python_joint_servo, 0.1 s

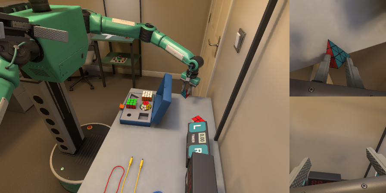R joints 31 60 33 142 -124 90 10, 438 -441 582, 100 -6 -7, -3 -93 36, 110. L joints 78 22 -97 51 -90 81 -86, 735 232 37, -13 5 -99, -89 42 14, 29. Torso joints 649. Base. Camera 680 -664 660, -19 77 -61, 97 23 -1
right.servo_j([0.547, 1.047, 0.569, 2.477, -2.157, 1.572, 0.179])
right.gripper.move(0.110)
left.servo_j([1.363, 0.382, -1.701, 0.883, -1.571, 1.422, -1.501])
left.gripper.move(0.029)
torso.move(0.649)
base.move(0.000, 0.000, 0.000)

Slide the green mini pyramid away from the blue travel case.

right.servo_j([0.549, 1.050, 0.565, 2.476, -2.158, 1.571, 0.181])
left.servo_j([1.357, 0.379, -1.705, 0.872, -1.575, 1.418, -1.503])
left.gripper.move(0.027)
